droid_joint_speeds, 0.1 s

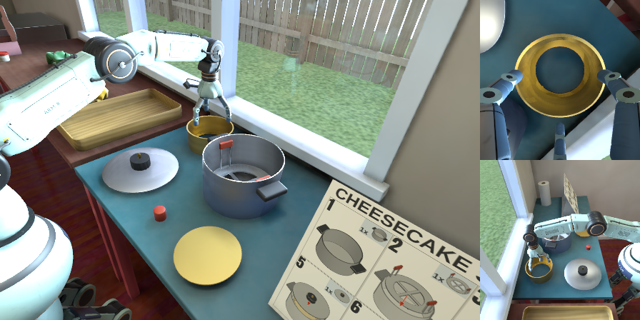R joints 15 54 40 2 78 1, 647 -170 129, 1 0 -100, 96 -27 1, 128, tips 0 -72 147, 63 36 147, -63 36 147. Torso joints 274. Base. Camera -197 -688 646, 74 33 -59, 45 -89 6

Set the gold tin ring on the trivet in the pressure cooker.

[-0.01, 0.09, 0.17, 0.00, -0.26, -0.05, 0.09, 0.000, 0.000, 0.000, 0.000, 0.000, 0.000, 0.000, 0.000, 0.000, 0.000, 0.000, 0.000, 0.00]
